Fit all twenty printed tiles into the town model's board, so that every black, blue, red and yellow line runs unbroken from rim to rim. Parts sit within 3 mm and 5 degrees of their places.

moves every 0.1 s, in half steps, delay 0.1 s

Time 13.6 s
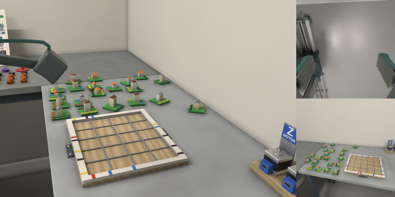C522 R455550308500600500537500407096e431497316

hold
B503500500
B512500500
B525500500
B538500499
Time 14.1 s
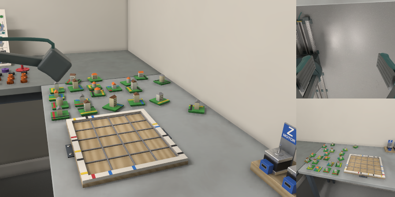C522 R457550309500600500537500407096e433497317

B548500499
B557500499
B563500499
B568501499
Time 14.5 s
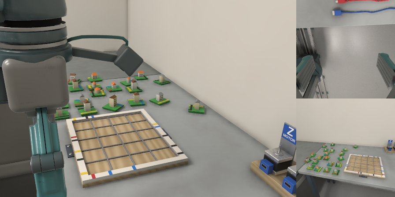C522 R476550316500600500537500407096e449497323

B569501499
B569500499
B565500499
B559501499
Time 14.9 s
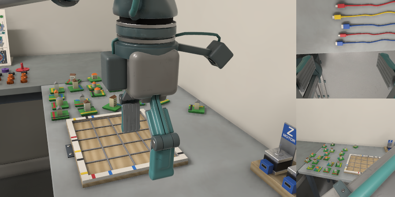C522 R502550326500600500536500407096e475497333

B551501500
B541500500
B530500500
B518500499
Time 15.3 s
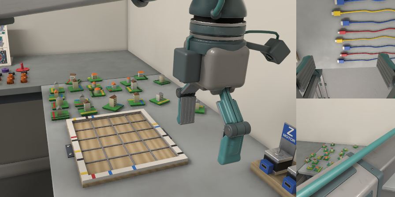C522 R521550333500600500536500407096e496497341

hold
hold
hold
hold
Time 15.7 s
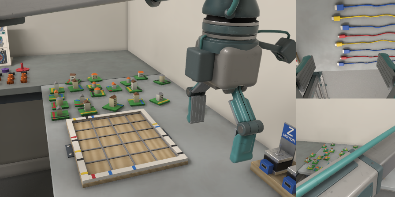C522 R523550334500600500536500407096e500497342

hold
hold
hold
R499502511500500500460
R499504524500498500460
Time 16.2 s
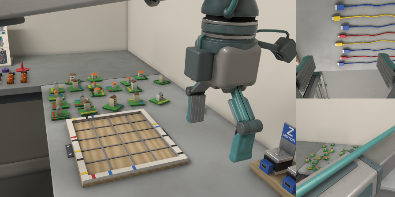C522 R523550334500600500536500407096e500497342

R497506553501498498460
R494510580501496498500
R493514609501496498460
R491518629501496498460
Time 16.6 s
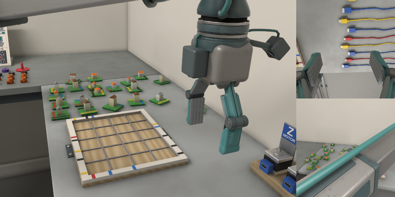C522 R523551342501600500537500407070e499498347

R491518642501496498473
R490520648501494498500
R489520650501494498500
R488520652501494498500
